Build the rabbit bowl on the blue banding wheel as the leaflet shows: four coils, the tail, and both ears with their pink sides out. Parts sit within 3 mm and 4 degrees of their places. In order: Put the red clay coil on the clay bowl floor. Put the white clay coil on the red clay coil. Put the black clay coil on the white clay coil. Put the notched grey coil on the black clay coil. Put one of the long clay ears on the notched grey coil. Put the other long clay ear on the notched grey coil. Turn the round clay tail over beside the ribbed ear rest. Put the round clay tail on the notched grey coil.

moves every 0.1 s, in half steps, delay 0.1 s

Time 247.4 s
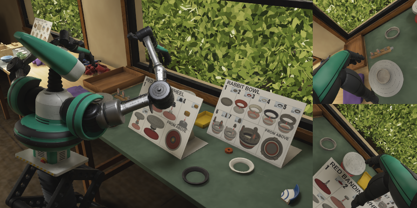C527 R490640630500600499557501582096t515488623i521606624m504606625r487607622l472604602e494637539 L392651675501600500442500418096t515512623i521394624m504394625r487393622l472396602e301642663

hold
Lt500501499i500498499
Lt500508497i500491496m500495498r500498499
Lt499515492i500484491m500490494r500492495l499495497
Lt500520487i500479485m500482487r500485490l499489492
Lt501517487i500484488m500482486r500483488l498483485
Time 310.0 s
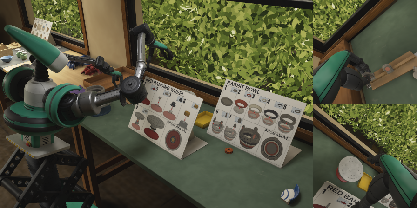C527 R492640646500600500575500566096t515478617i521617619m504616619r487617615l471614595e465637558 L425707729500600501424501435003t515463624i523445625m506445625r490460559l479460553e322641707

hold
Lr499499499l500499499
hold
L498492498500502500500
L497452495500512500500r500499499l500499499
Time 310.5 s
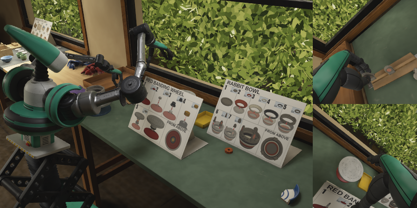C527 R492640646500600500575500566096t515478617i521617619m504616619r487617615l471614595e465637558 L425705729500600501424500435003t515463624i524445626m506445625r490459557l478459552e322639707

L495408495500524500500
L488384488500530500500e466468496
Re502502502 L475388477500532500500e461466493
L456402460500532500500
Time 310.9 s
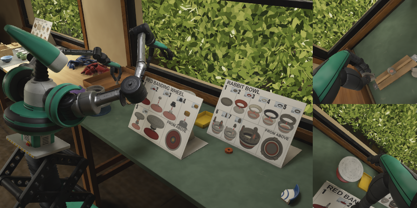C527 R492640646500600500575500566096t515478617i521617619m504616619r487617615l471614595e465637558 L424691728500600501416500445003t515463624i524445626m506445625r490458556l478458551e318636706

L439426443500530500500
L425448430500530500500
L416470423500532502500
L413488418498532502500e412518491
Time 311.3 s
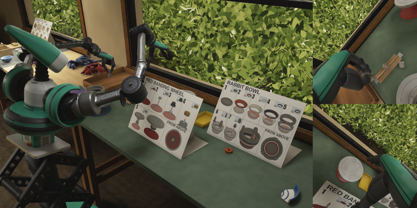C527 R492640646500600500575500566096t515478617i521617619m504616619r487617615l471614595e465638558 L414675718501600502407502464003t515463624i524445626m506445625r490458556l478458551e305633705

L413498416498532502500e417518486
L415504414498530502500
L415508414500530502500
L419522417498532502500
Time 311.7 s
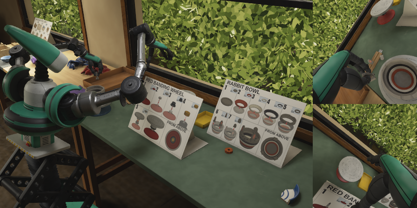C527 R491640646500600500575500566096t515478617i521617619m504616619r487617615l471614595e465638558 L397673702501600502401502485003t515463624i524445626m506445625r490458556l478458551e287637703

L427532427498530500500
L453528453498520502500
L481514479
L499504496
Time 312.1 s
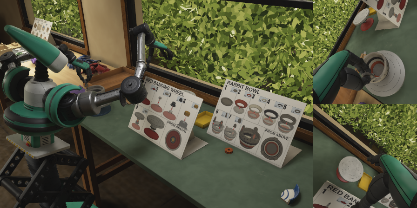C527 R491640646500600500575500566096t515478617i521617619m504616619r487617615l471614595e465638558 L383678688502600503400502504003t515463624i524445626m506445625r490458556l478458551e275644698

hold
hold
L498510502
L500520502500502502500t503485495i497510497r500499500
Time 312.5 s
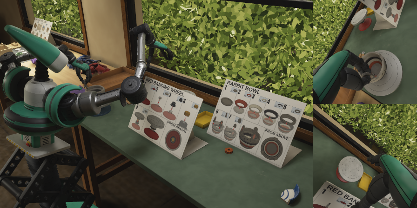C527 R492640646500600500575500566096t515478617i521617619m504616619r487617615l471614595e465638558 L383678687501600502400501504003t515463624i524445626m506445625r490458556l478458551e275644698

L500526502
L502520500
L500510500
hold
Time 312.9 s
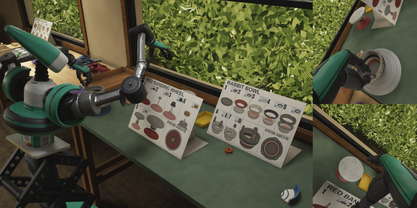C527 R492640646500600500575500566096t515478617i521617619m504616619r487617615l471614595e465638558 L383682688500600502400500505003t515463624i523446626m506445625r490457556l478458551e275645699

hold
hold
L500502500
L500504500t502488496i499507497m500505498
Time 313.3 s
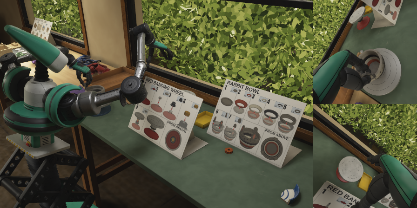C527 R491640646500600500575500566096t515478617i521617619m504616619r487617615l471614595e465638558 L382683688500600502400500505003t515463624i523446626m506445625r490457556l478458551e275645699

L498504498t501496499i500502499m500502499
L498502498t500501500i500499500m500499500
Lt500501500i499499500m500499500
Lt500502500i499498500m500498500
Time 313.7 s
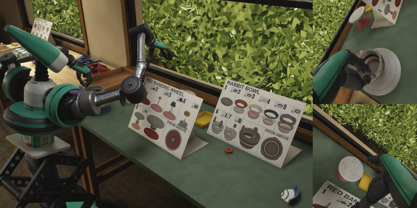C527 R491640646500600500575500566096t515478617i521617619m504616619r487617615l471614595e465638558 L382683688500600502400500505005t515464624i524445626m506444625r490457556l478458551e275646698

Lt500502500i500498500m500498500
Lt500505500i500493500m500494500r500501501l500501501
Lt500508500i500490500m500491500r500500503
Lt500505500i500492499r500501504l501502505
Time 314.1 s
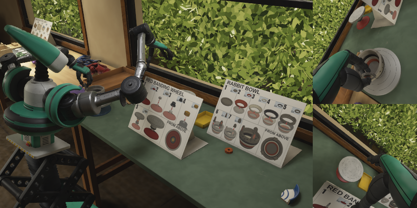C527 R491640646500600500575500566096t515478617i521617619m504616619r487617615l471614595e465638558 L382684688500600502400500505011t515468624i523441626m506441625r490457556l478458551e275646698

Lr500503504l501501503
Lr500503504l500501503
Lr500502504l500501504
L500496500r500500502
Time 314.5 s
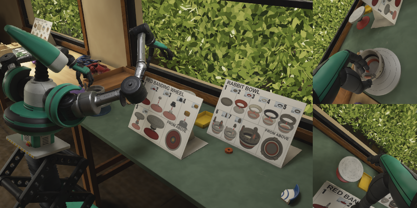C527 R491640646500600500575500566096t515478617i521617619m504616619r487617615l471614595e465638558 L382683688500600502400500505024t515473624i523434625m506434625r490460561l478460555e275646698

L500476500r500500502l501500503
L504454503500498500500t500501500r500500502
L520440514500492500500e521466506
L542440526500484500500r500499501
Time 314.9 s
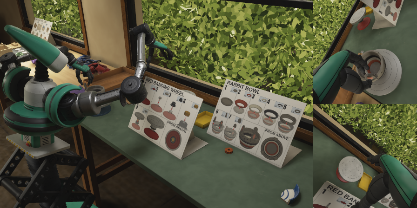C527 R491640646500600500575500566096t515478617i521617619m504616619r487617615l471614595e465638558 L383679688500600502400500505024t515473624i523433625m506434625r490461565l479461559e275644699

L568456542500476500500r500499501
L584476553500474500500
L593488559500472500500
L595494559500472498500e589466513
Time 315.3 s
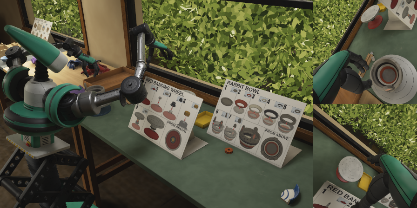C527 R491640646500600500575500566096t515478617i521617619m504616619r487617615l471614595e465638558 L394670695500600501400500491025t515474624i523433625m506434625r490460566l479461559e287636702

L596500557502470498500e590468507
L594504557502470498500e591474504
L594514557502470498500e593482500
L590528554500472498500e590492497
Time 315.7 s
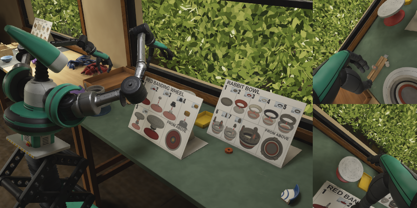C527 R491640646500600500575500566096t515478617i521617619m504616619r487617615l471614595e465638558 L413670707499600501404499472025t515474624i523433625m506434625r490460566l479461559e305630704

L579554548500472498500e584504496
L566574540502472498500
L546592530502470498500
L529602519502470498500
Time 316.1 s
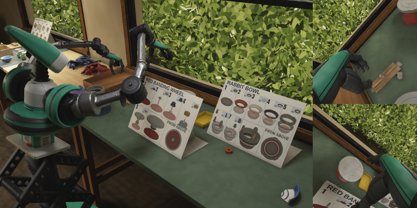C527 R492640646500600500575500566096t515478617i521617619m504616619r487617615l471614595e465638558 L430679716499600500411499454025t515474624i523433625m506434625r490460566l479461559e322630704

L512610510500470498500
L506606503500474498500e528526501
L500572500500482498500
L498528500
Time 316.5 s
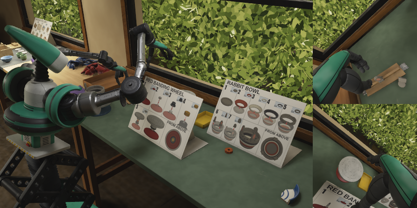C527 R491640646500600500575500566096t515478617i521617619m504616619r487617615l471614595e465638558 L434700719500600499422499437025t515474624i523433625m506434625r490460566l479461559e330636704

L498504500
L498500500
hold
L500514498
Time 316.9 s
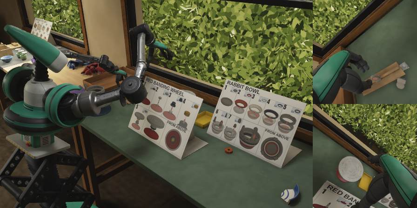C527 R491640646500600500575500566096t515478617i521617619m504616619r487617615l471614595e465638558 L434704719501600500424500435025t515474624i523433625m506434625r490460566l479461559e330636704

L502538498
L502554498
L502552500
L500536500
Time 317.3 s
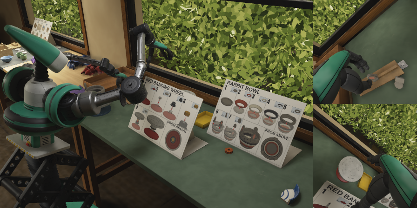C527 R491640646500600500575500566096t515478617i521617619m504616619r487617615l471614595e465638558 L434710719500600500424500435025t515474624i523433625m506434625r490460566l479461559e332639705

hold
L498502500502500500500
hold
Lt500494500i501504500m500505500
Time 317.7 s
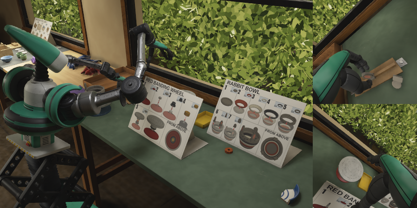C527 R492640646500600500575500566096t515478617i521617619m504616619r487617615l471614595e465638558 L434715719500600500424500435025t515474624i523433625m506434625r490460566l479461559e332641705

hold
Lt500495500i500504500m500505500
Lt500495500i500505500m500506500
Lt500495500i500505500m500505500
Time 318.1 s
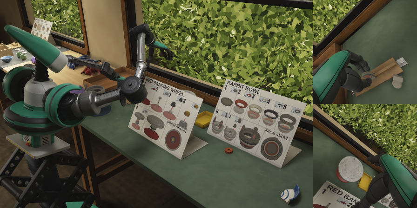C527 R492640646500600500575500566096t515478617i521617619m504616619r487617615l471614595e465638558 L434715719500600500424500435015t515468625i524437625m506438626r490460566l479461559e332641705

Lt500495500i500505500m500506500
Lt500495500i500505500m500506500
Lt500499500i500505500m500501500
Lt500496498i499501499m500502498
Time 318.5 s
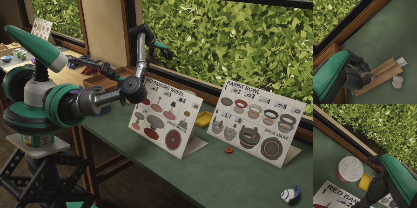C527 R491640646500600500575500566096t515478617i521617619m504616619r487617615l471614595e465638558 L434714719500600500424500435006t515464625i524443626m506444626r490460566l479461559e332641705

Lt501489496i499503498m500505497r500500498l500500499
Lt502483494i498505498m499508496r500500497l500500497
Lt502483494i499507497m499508496r500500497l501500497
L500492500r500500497
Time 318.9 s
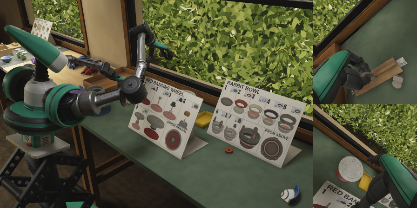C527 R492640646500600500575500566096t515478617i521617619m504616619r487617615l471614595e465638558 L434715719500600500424500435004t515463624i524443625m506445625r490460564l479461558e332641705

L500480500r500500497l501499498
L500464500r500500497l500500498e494480497
L500452498i498507498r500500497l500500498e497474495
L500456498r500500497l500500498
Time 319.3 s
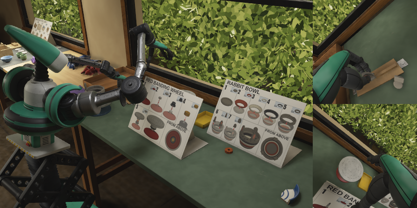C527 R492640646500600500575500566096t515478617i521617619m504616619r487617615l471614595e465638558 L434711719500600500424500435003t515462624i524444625m506445625r490460561l479460555e332640705

L498474498
Lr500499498l500499498
hold
hold
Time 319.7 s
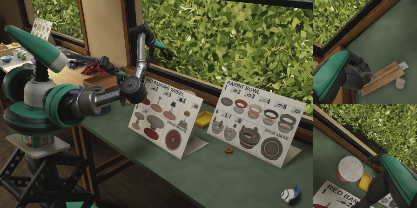C527 R492640646500600500575500566096t515478617i521617619m504616619r487617615l471614595e465638558 L434705719500600501424500435003t515462624i523443625m506445625r491460558l479460552e331637704

L500454498500488500500r499499499l500499499
L497406495500478498500
L491376484500472498500e491442482
L478384474500470500500r500498499e489440480
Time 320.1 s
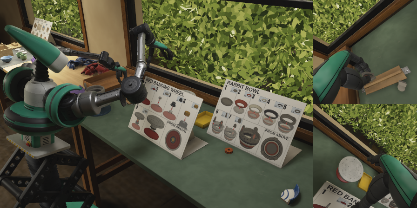C527 R492640646500600500575500566096t515478617i521617619m504616619r487617615l471614595e465638558 L434694718501600501431501428003t515462624i523443625m506445625r490459557l478459551e331634703

L461400455500470500500e481442480
L446418436500470500500t501485494e469446482
L432446421500472500500e464456486
L426466412500472500500e466462486
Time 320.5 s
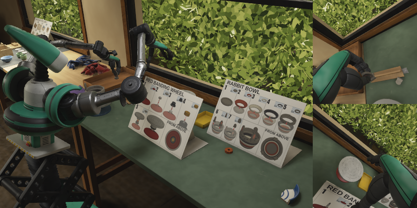C527 R492640646500600500575500566096t515478617i521617619m504616619r487617615l471614595e465638558 L426675708502600501447502415003t515462624i523443625m506445625r490457556l478459551e327622700

L420486409500470500500e468468486
L418496409500470500500e474470485
L416504408500470502500e482474485
L418506411500472502500e489474484
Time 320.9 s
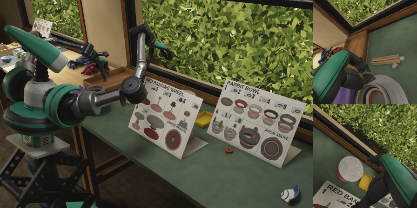C527 R492640646500600500575500566096t515478617i521617619m504616619r487617615l471614595e465638558 L410673691503600502465503406003t515462624i523443625m506445625r490457556l478459551e320616697

L420522413502472502500e501478484
L428532423502472502500e513480484
L454528451500482502500
L481512480
